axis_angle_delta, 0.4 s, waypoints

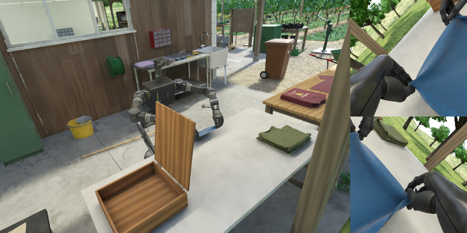R 689 -115 74, 29 18 -94, 79 50 35, 0, tips 21 70 111, 21 76 126, 4 41 122, -13 47 122, -27 49 109. L 689 129 72, 29 -19 -94, -79 51 -34, 0, tips 14 -39 124, 17 -54 126, 3 -50 126, -12 -47 121, -28 -49 109. Base. Camera 1733 -949 982, -74 48 -47, 58 81 -9

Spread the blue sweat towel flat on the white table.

right position: 0.1 0.0 0.0; rotation: 0.94 -0.16 -0.29 0.6; thumb: -0.2 0.2 -0.2; index: 0.0 -0.2 0.0; middle: 0.1 -0.2 -0.1; ring: 0.0 0.0 0.0; little: 0.0 0.1 0.0
left position: 0.1 0.0 0.1; rotation: 0.07 -0.90 0.44 0.2; thumb: 0.5 -3.1 -1.5; index: 0.3 1.7 -0.7; middle: 0.2 0.9 -0.5; ring: 0.0 0.0 0.0; little: 0.0 0.0 0.0
base: 0.0 0.0 0.0
